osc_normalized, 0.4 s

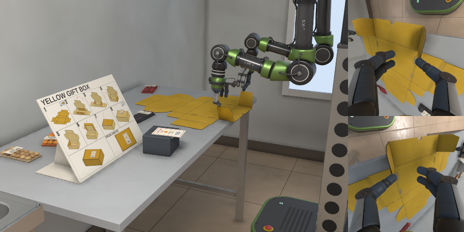R 393 -112 104, 10 55 -83, 5 83 56, 42, tips 0 -28 143, 12 31 147, -12 31 147. L 405 165 104, 6 -55 -83, 2 83 -55, 42, tips 0 28 143, 12 -31 147, -12 -31 147. Base. Camera -236 1911 632, 43 -85 -31, -89 -45 0

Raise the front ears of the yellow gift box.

[0.017, 0.294, -0.046, 0.000, 0.000, 0.000, 0.36, 0.000, -0.021, 0.014, 0.000, 0.000, 0.000, 0.000, 0.000, 0.000, -0.004, -0.293, -0.047, 0.000, 0.000, 0.000, 0.36, 0.000, 0.012, 0.014, 0.000, 0.000, 0.000, 0.000, 0.000, 0.000, 0.000, 0.000, 0.000]
